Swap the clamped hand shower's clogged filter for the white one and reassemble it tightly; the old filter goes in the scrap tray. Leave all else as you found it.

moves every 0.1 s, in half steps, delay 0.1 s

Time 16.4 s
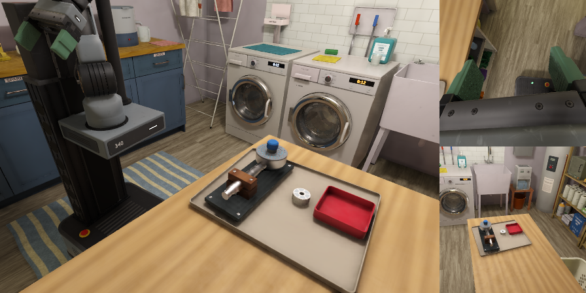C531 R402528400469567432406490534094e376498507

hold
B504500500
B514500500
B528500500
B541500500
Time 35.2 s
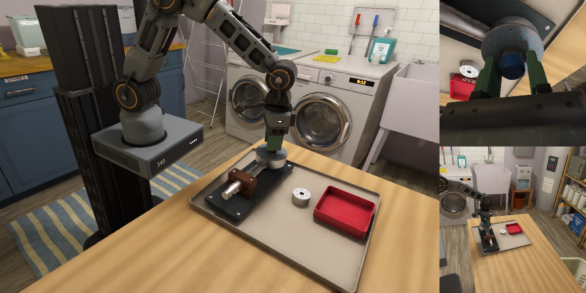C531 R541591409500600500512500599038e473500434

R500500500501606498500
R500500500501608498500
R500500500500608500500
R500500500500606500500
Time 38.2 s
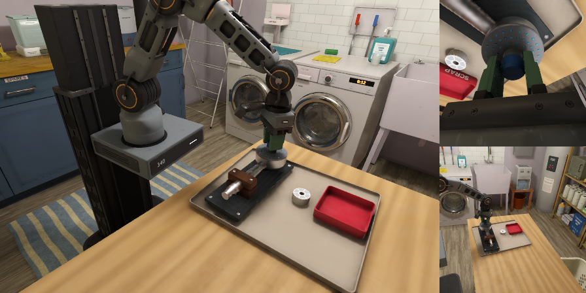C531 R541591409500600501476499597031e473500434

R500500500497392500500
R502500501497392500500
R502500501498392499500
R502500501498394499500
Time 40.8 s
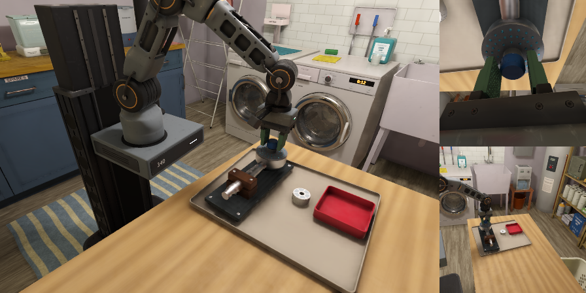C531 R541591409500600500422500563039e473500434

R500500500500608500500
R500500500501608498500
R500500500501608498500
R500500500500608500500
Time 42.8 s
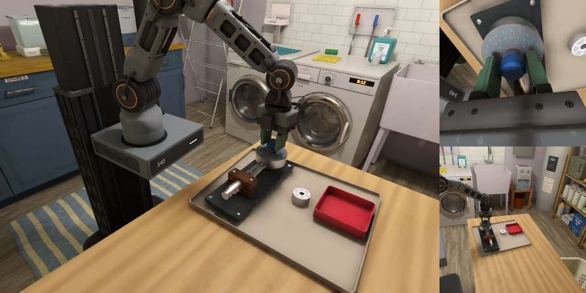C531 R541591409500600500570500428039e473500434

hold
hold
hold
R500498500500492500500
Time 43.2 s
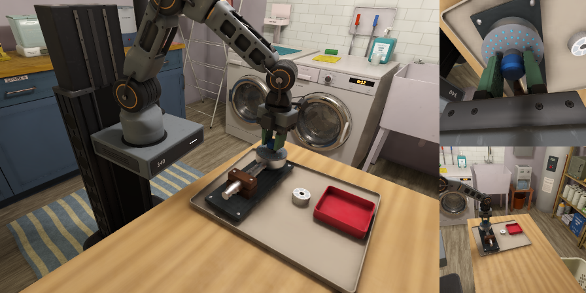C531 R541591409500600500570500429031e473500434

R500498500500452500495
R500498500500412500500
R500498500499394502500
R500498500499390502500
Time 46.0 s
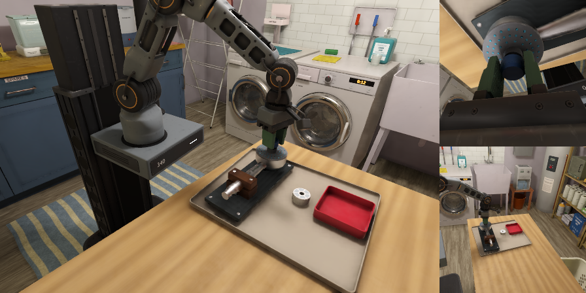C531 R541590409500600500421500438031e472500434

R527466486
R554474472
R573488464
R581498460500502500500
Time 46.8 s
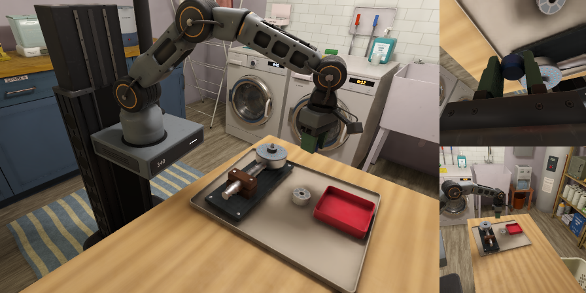C531 R566587397500600500421500439031e490514427

R508590496
R500588500
R499574502
R500554500
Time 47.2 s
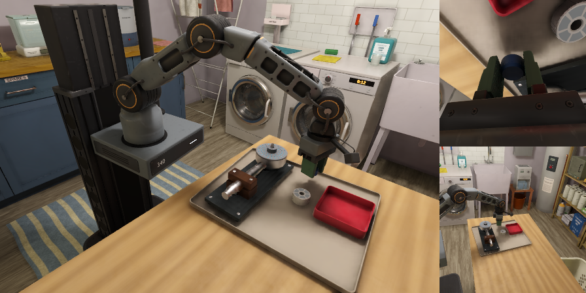C531 R568606396500600500421500439031e496523424

R500534500
R498522499
R498510499
hold
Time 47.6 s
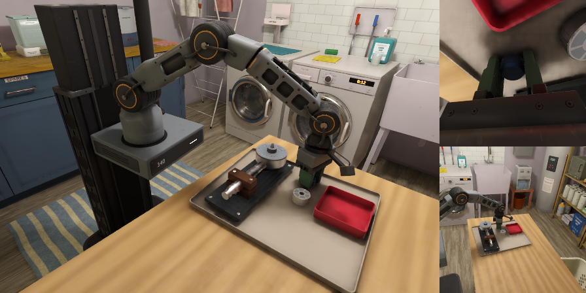C531 R568613396500600500421500439031e498526423

R500502500
hold
R500502500500502500521
hold
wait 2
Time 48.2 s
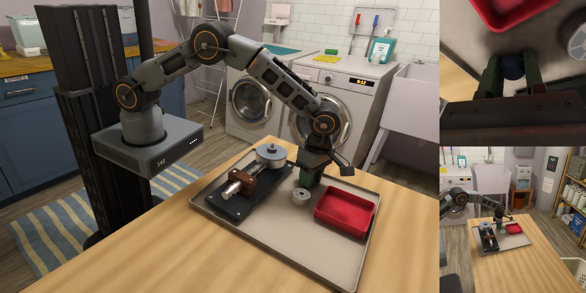C531 R568613396500600500420500440031e498526423

hold
hold
hold
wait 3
R500482500
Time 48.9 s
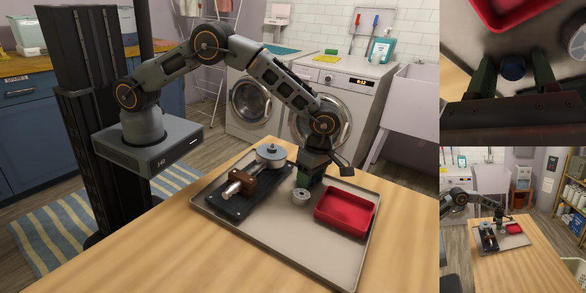C531 R568613396500600500420500440052e498527423

R500460500
R500434500
R500416500
R495406503
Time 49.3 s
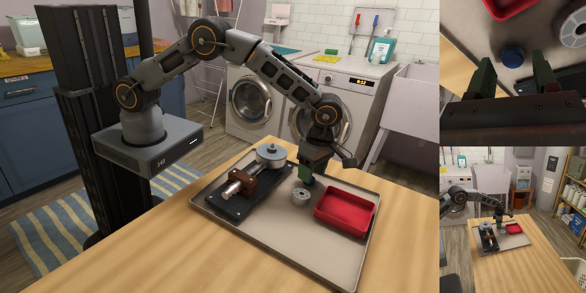C531 R568607396500600500420500440052e496523424

R487410507498498499500
R477432509491498492500
R469460513481496485500
R459480518477494481500
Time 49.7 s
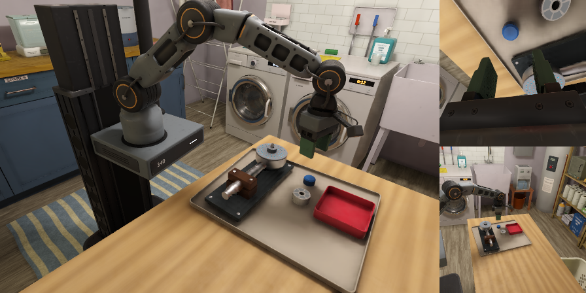C531 R565587397503600497421500439052e489513427

R452488521475492480500
R450494524475492480500
R449496525475494480500
R449498525475494480500
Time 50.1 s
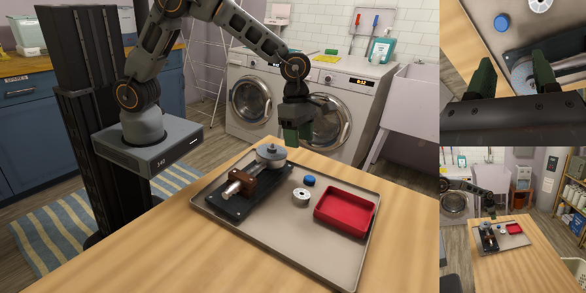C531 R555584401519596479424501435052e474500435

R451498522477494481500
R462500518483496486500
R474500513490496490500
R488500506494498495500
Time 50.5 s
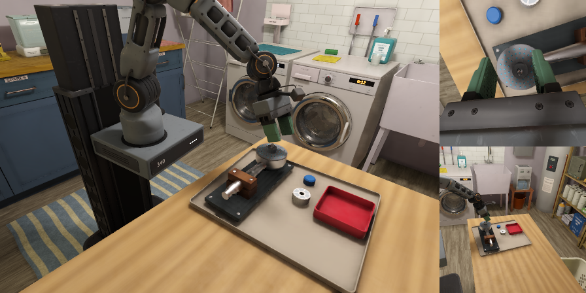C531 R545584406533587464426500432052e461494442

hold
R500502500
hold
R498502499
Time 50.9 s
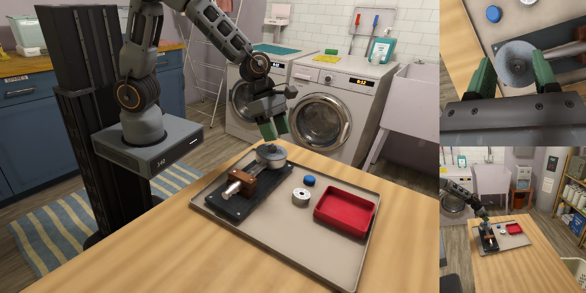C531 R543584406536585462427500432052e459493442

R498518499
R498534499
R498540499
R498536499503500500500
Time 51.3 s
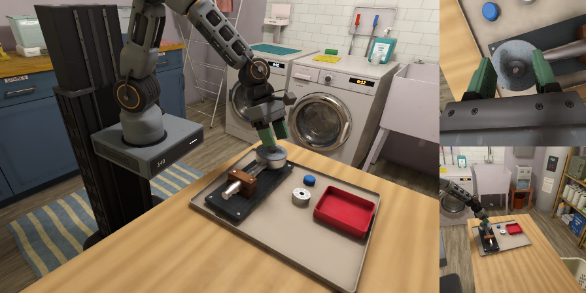C531 R543587406536585462427500432052e461494442

R498522499
R500508500500500500500
hold
R500498500500500500472
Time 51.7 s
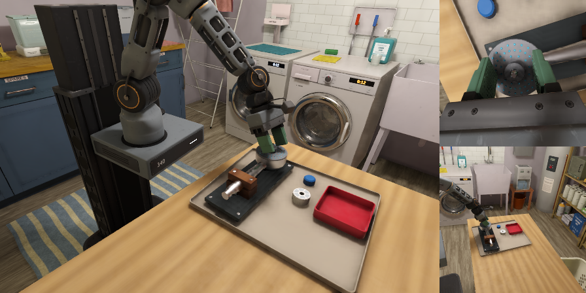C531 R543593406536585462427500432052e464495441

hold
hold
hold
hold
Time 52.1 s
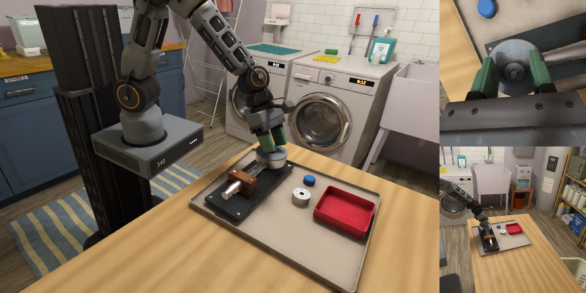C531 R543592406536585462427500432040e464495441

hold
hold
hold
R500500500500500500495
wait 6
R500482500
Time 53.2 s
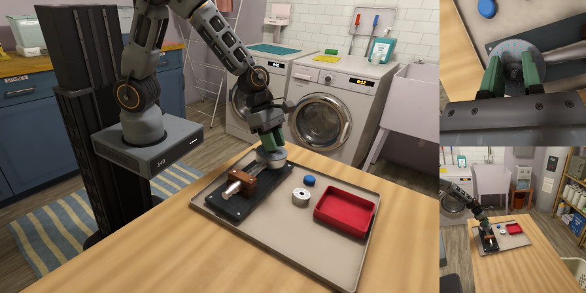C531 R543592406536585462427500432027e464495441

R500464500
R500450497
R501446493
R500452474500506500500
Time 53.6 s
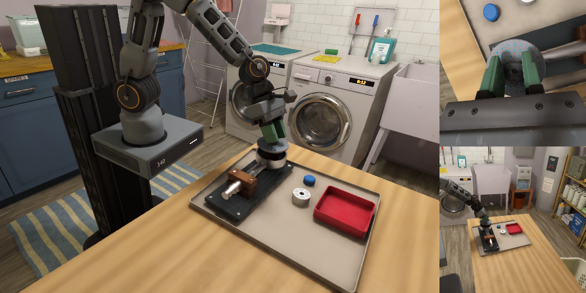C531 R543586406536586462427500432027e460493442

R501466452498510499500
R504482426498514499500
R503494407499518502500
R501500400499520502500
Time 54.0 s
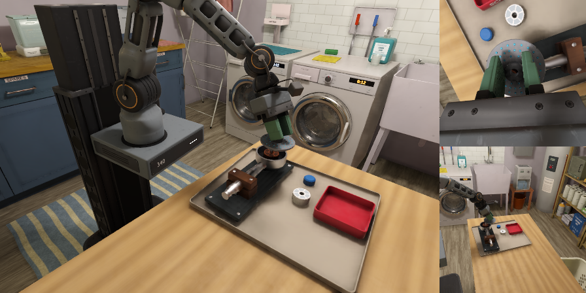C531 R543578393533585460422501438027e458493440

R501502398500520500500
R500500399500518500500
R501502398498518499500
R500506399498520499500
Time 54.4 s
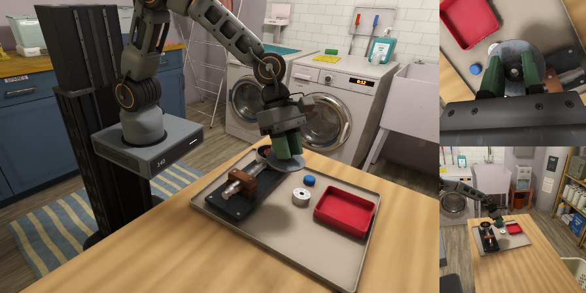C531 R544578371526586456414500450027e465497432

R499516406498520499500
R502546434498514499500
R502578466
R502594488
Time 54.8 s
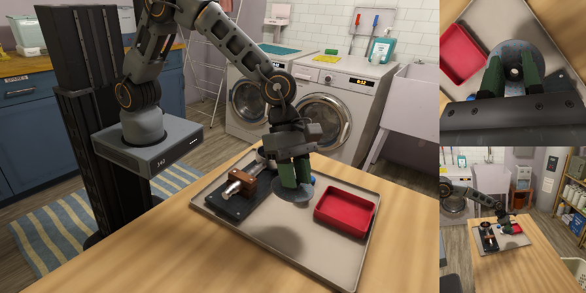C531 R544585354521585453408501461027e472503422

R498594499500500500500
R497580503
R500560503
R500538503
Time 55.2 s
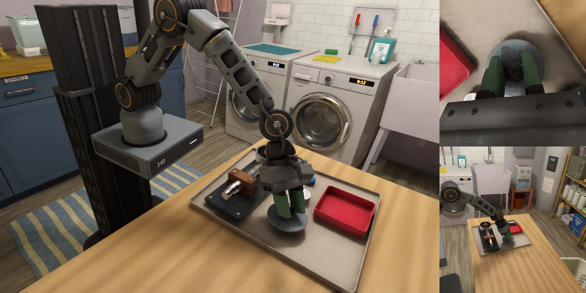C531 R544604353521585452408500461027e479510416

R499524502
R499512502
hold
hold
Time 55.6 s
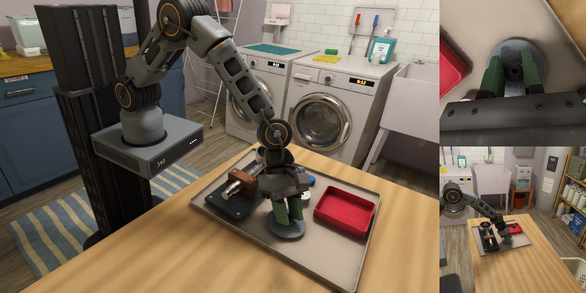C531 R544608353521585452408500461027e481513415

R500502500502500501500
R500500500502500501525
hold
hold
hold
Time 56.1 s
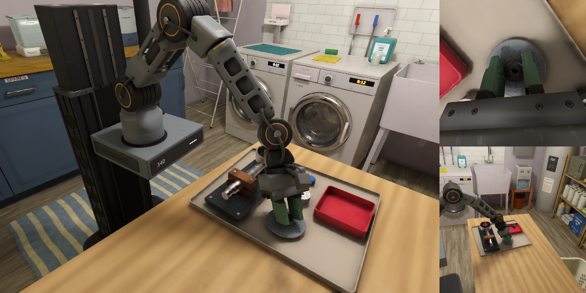C531 R544608353521585452408500461027e481513415

hold
hold
hold
hold
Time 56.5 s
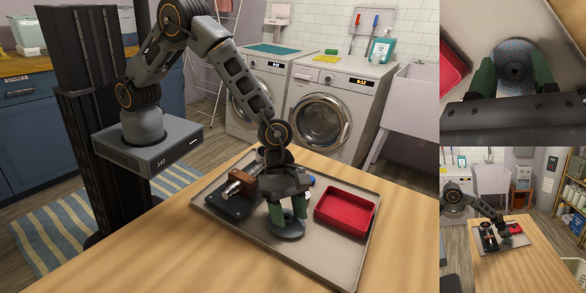C531 R544608353520586452408500461052e481513415

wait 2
R500482500
R500460500
R500436500
R500422503
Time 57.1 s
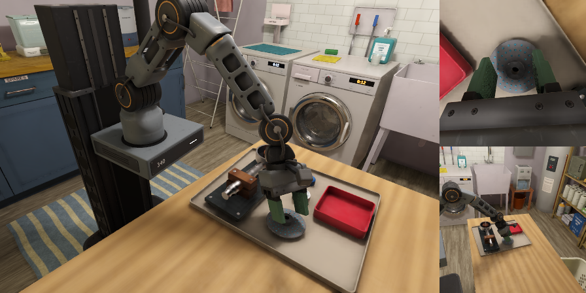C531 R544605353521586453408500461052e480511416

R501418521498496499500
R500426544498492499500
R500452570497488500500
R501480588497484500500
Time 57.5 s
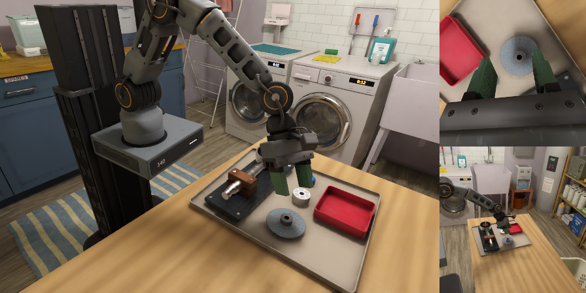C531 R544587358523585453409501458052e473503423

R500496598498482499500
R497500598500480500500
R497500598500480500500
R500502598498482499500
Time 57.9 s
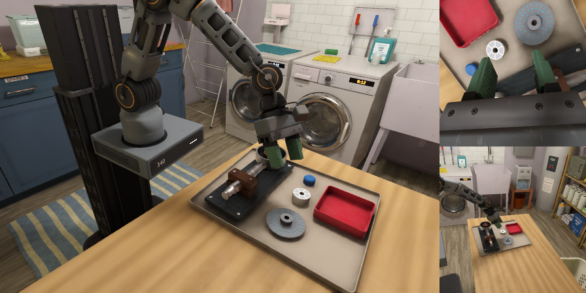C531 R544584379529584455416500446052e466497433

R500502595498482499500
R499502590500484500500
R499502571500488500500
R499502548500490500500
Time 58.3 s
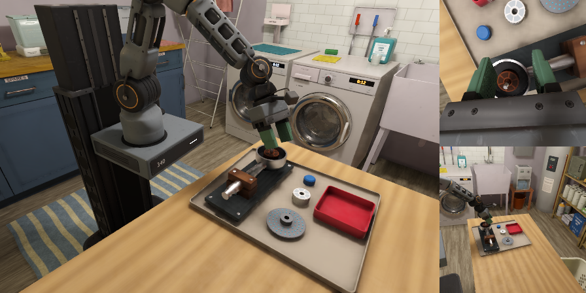C531 R543584397535583457423500436052e460494441

R501502524
hold
R500500500
hold
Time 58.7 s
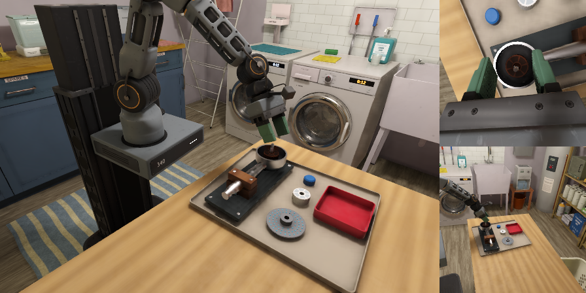C531 R543584406538583459427500432052e459493443

R500502500
R500516500
R500532500
R499540502
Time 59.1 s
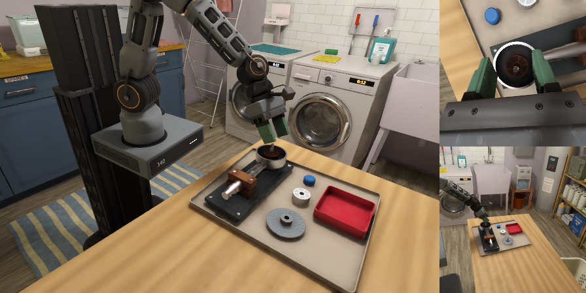C531 R543586406537583459426500432052e460493442

R499542502
R500538500
R500534500
R500520500
